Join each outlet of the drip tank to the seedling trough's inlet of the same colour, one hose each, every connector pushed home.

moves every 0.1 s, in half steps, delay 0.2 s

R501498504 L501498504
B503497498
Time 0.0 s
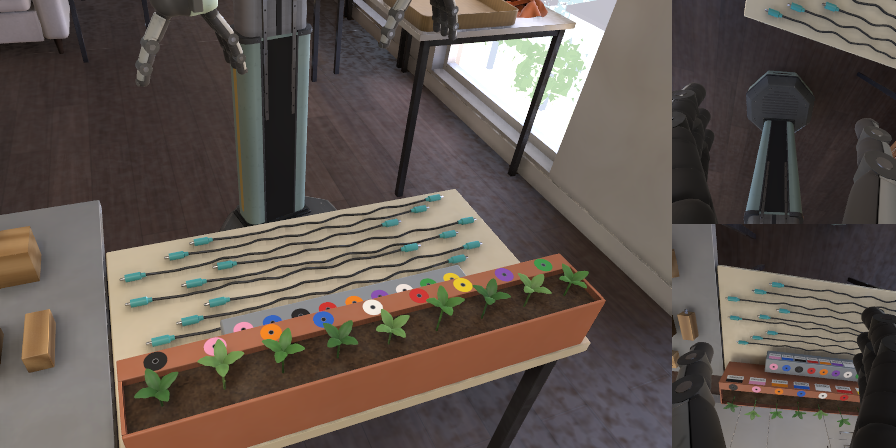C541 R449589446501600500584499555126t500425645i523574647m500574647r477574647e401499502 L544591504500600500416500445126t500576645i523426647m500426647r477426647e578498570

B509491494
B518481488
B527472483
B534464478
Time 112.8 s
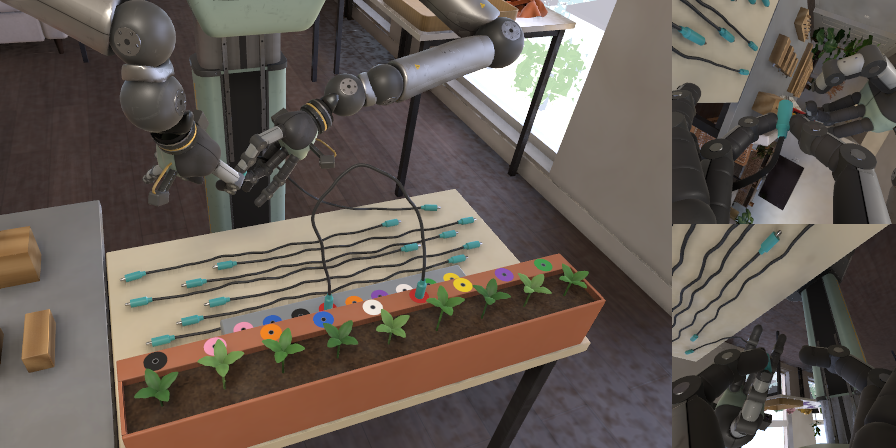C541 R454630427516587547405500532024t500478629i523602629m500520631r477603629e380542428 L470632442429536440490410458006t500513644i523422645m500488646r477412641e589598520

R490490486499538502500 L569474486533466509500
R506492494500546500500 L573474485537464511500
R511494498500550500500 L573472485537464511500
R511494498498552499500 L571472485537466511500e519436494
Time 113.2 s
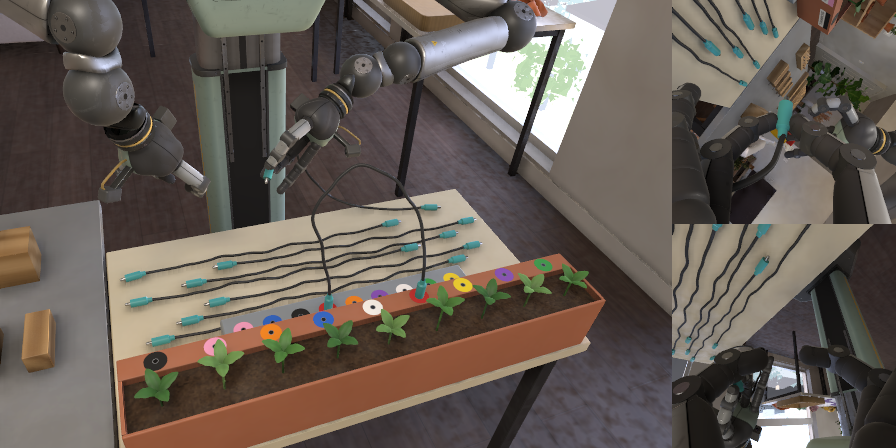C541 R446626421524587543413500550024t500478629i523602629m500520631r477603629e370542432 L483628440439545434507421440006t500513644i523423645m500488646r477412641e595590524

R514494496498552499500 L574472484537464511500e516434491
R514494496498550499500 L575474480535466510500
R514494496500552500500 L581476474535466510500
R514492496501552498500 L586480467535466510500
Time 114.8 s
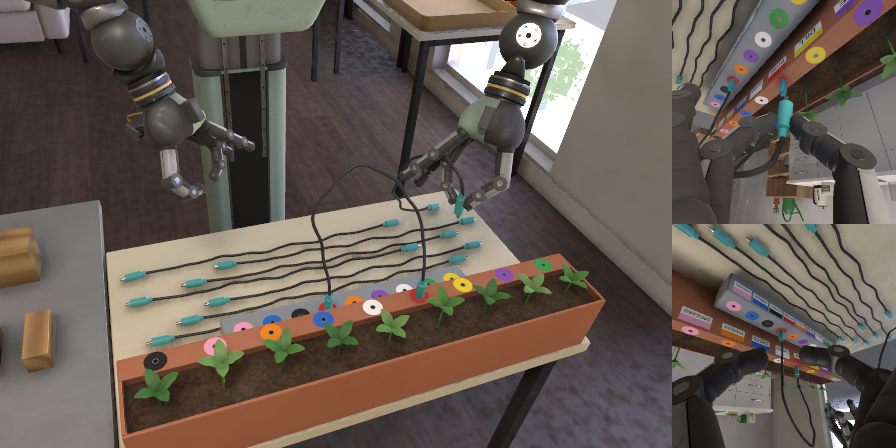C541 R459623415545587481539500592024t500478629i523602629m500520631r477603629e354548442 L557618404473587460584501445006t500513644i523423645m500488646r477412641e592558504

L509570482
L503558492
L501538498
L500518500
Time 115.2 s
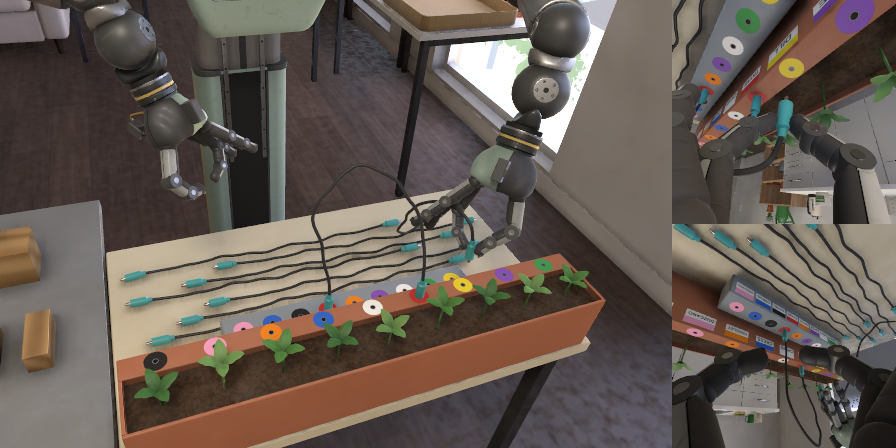C541 R459623415545587481540500592024t500478629i523602629m500520631r477603629e354548441 L560632398473588460584501445006t500513644i523423645m500488646r477412641e589563500

hold
hold
hold
hold
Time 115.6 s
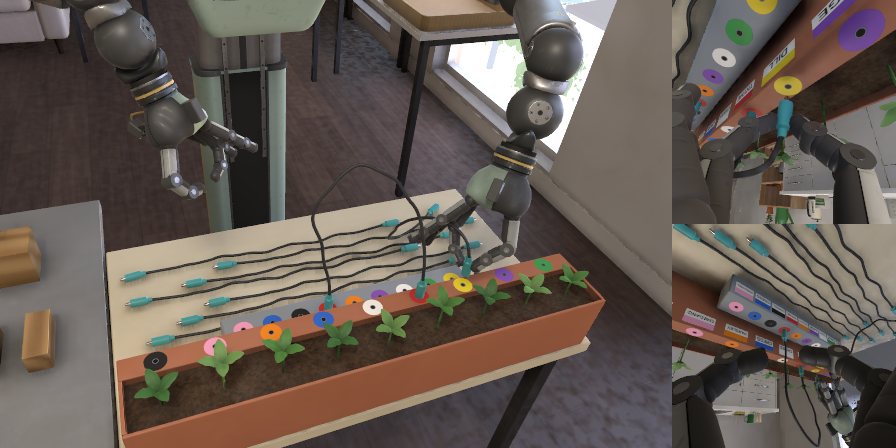C541 R459623415545587481540500592024t500478629i523602629m500520631r477603629e354548441 L560637397473588460584501445006t500513644i523423645m500488646r477412641e588566499

L501498503
L501500503501500504500
L504506501501500509500
L504510499500500513500
L504510499500500511500
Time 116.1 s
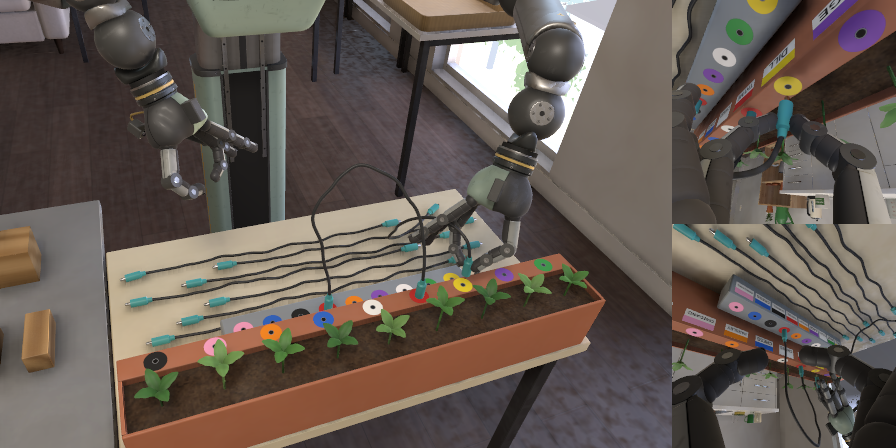C541 R459623415545587481540500592024t500478629i523602629m500520631r477603629e354548441 L560638397471587460584503445006t500513644i523423645m500488646r477412641e588566499

L504508501499500508500
L501508503500500506500
L501508504
L499506504
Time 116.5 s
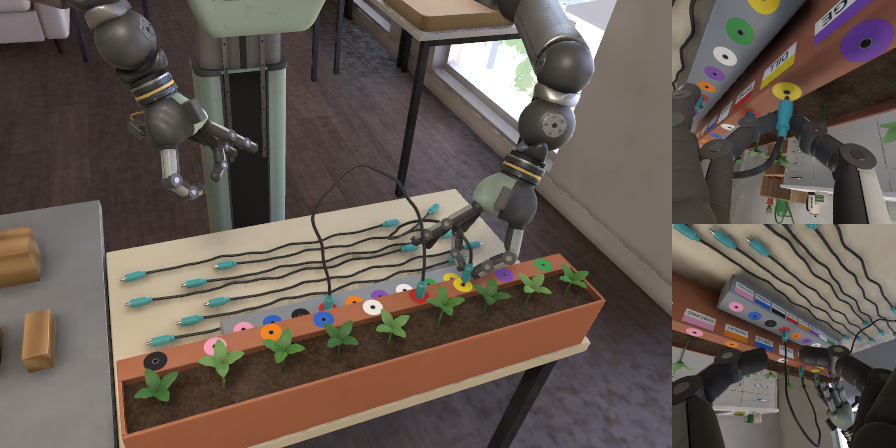C541 R459623415545587481540500592024t500478629i523602629m500520631r477603629e354548441 L561640396465585460583509446006t500513644i523423645m500488646r477412641e588569499

L499506502
L499508502
L499510502
hold
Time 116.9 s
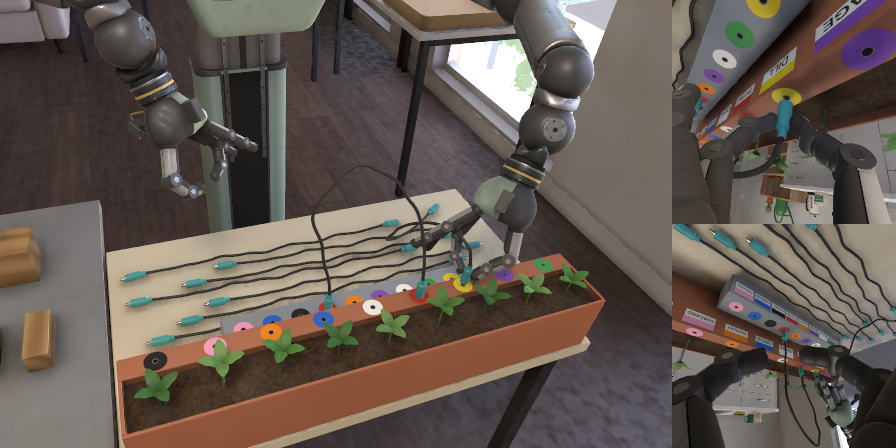C541 R459623415545587481540500592024t500478629i523602629m500520631r477603629e354548441 L561641397464584460583509445006t500512644i523423645m500488646r477412641e588569499

hold
L499508502
L499514502
L501518504
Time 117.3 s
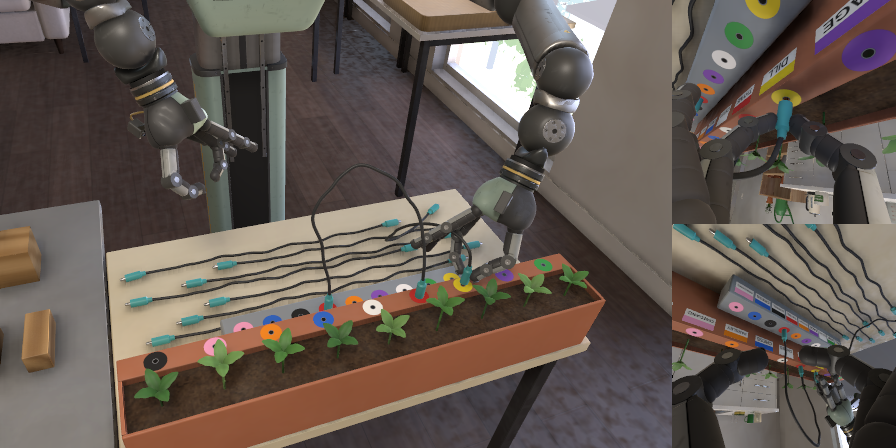C541 R459623415545587481540500592024t500478629i523602629m500520631r477603629e354548441 L561642396464584460583509445006t500512644i523423645m500488646r477412641e587570499

L501518504
L501520504
L501522504
L501522504
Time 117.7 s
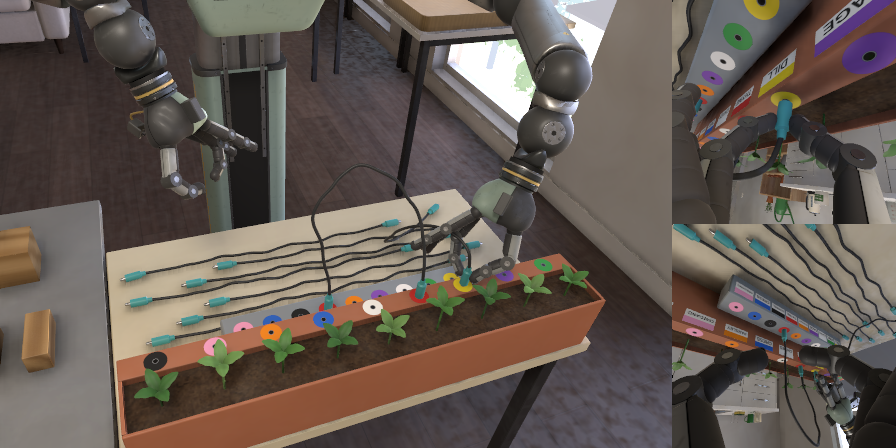C541 R458623416545587481540500592024t500478629i523602629m500520631r477603629e355548441 L561643396464584460583509445006t500512644i523423645m500488646r477412641e587570499

L501520504
L501522504
hold
hold
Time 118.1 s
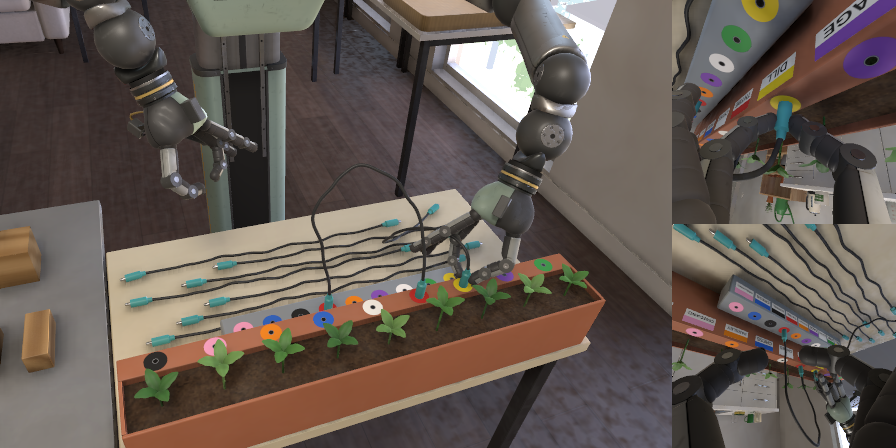C541 R458623416545587481540500592024t500478629i523602629m500520631r477603629e355548441 L561644396464584459583509445006t500512643i523423645m500488646r477412641e587571499

L501508503502500501500m500543470
L501512504t500481490i500493497m500534480r500496497
L501510504503500499500t500496498i500485491m500512494r500490492
L501502504t500508501i500477485m500496499r500491493
